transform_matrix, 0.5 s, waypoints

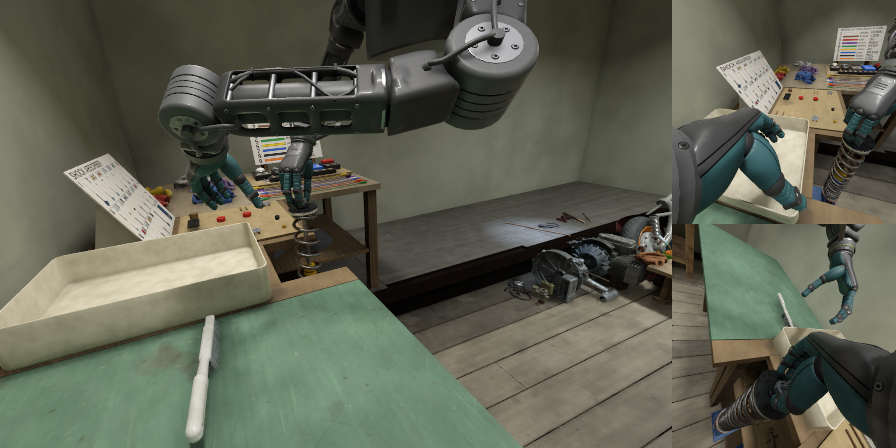R 322 -14 971, 0 -2 -100, 71 70 -1, 31, tips 15 24 124, 24 70 125, 6 70 125, -10 40 66. L 480 128 1032, -43 -25 -87, -51 86 0, 91, tips 15 6 124, 21 -99 125, 4 -100 125, -13 -99 121. Base. Camera 517 736 1182, -33 -88 -35, -93 37 -7
right matrix: -0.700 0.714 0.001 0.322 0.714 0.700 -0.018 -0.014 -0.014 -0.011 -1.000 0.971; gripper: 0.031; thumb: 0.015 0.024 0.124; index: 0.024 0.070 0.125; middle: 0.006 0.070 0.125; ring: -0.010 0.040 0.066
left matrix: -0.749 -0.508 -0.425 0.480 -0.441 0.861 -0.252 0.128 0.494 -0.001 -0.869 1.032; gripper: 0.091; thumb: 0.015 0.006 0.124; index: 0.021 -0.099 0.125; middle: 0.004 -0.100 0.125; ring: -0.013 -0.099 0.121
base: 0.000 0.000 0.000

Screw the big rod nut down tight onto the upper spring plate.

right matrix: -0.986 -0.165 -0.001 0.321 -0.165 0.986 -0.007 -0.016 0.002 -0.007 -1.000 0.971; gripper: 0.032; thumb: 0.015 0.023 0.124; index: 0.023 0.069 0.125
left matrix: -0.749 -0.508 -0.426 0.480 -0.441 0.861 -0.251 0.129 0.494 0.000 -0.869 1.032; index: 0.021 -0.100 0.125; ring: -0.013 -0.099 0.122
base: -0.001 0.000 0.000
